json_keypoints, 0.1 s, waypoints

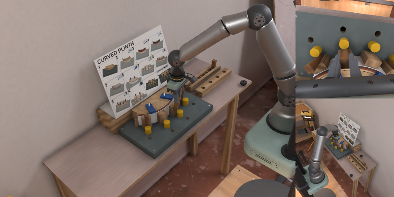R 454 270 987, 0 0 -100, -21 98 0, 17. Base. Camera -337 1166 1958, 58 -52 -63, -71 -70 -7
{"arm": {"points": [454.5, 269.5, 1107.2, 458.0, 251.9, 987.1, 450.3, 287.9, 987.3]}, "base": [0.0, 0.0, 0.000]}

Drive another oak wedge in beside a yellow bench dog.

{"arm": {"points": [454.7, 269.7, 1098.2, 456.9, 259.5, 978.2, 453.0, 279.1, 978.2]}, "base": [0.0, 0.5, 0.000]}
